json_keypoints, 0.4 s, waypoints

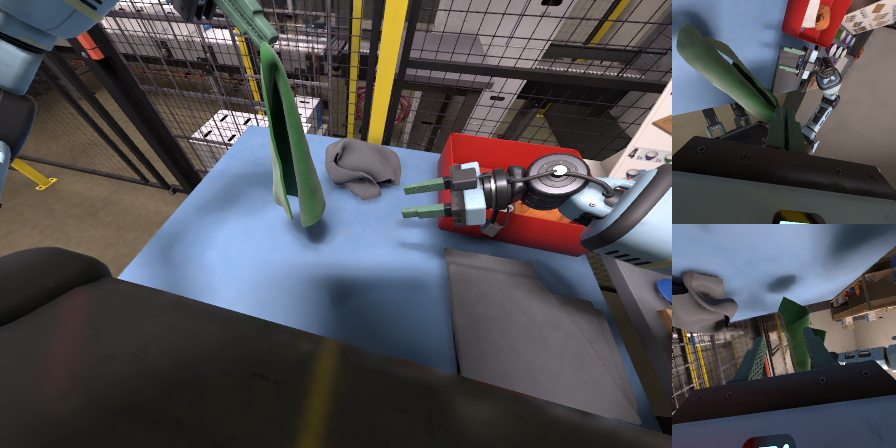R 509 -50 162, 0 90 -44, -100 0 0, 52. L 506 193 405, -15 -74 -66, 7 -67 73, 2. Base. Head 14 54. Camera 185 18 497, 56 14 -81, 25 -97 0
{"right": {"points": [509.1, -157.6, 214.9, 544.6, -49.5, 162.4, 472.9, -49.8, 162.2]}, "left": {"points": [524.2, 281.5, 484.3, 507.2, 185.7, 413.2, 505.6, 200.8, 396.8]}, "base": [0.0, 0.0, 0.000], "head": [0.251, 0.951]}

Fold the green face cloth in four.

{"right": {"points": [509.1, -157.7, 214.8, 544.7, -49.7, 162.4, 473.0, -50.0, 162.2]}, "left": {"points": [528.0, 270.2, 466.0, 507.2, 176.5, 393.1, 505.5, 190.3, 378.7]}, "base": [0.0, 0.1, 0.000]}
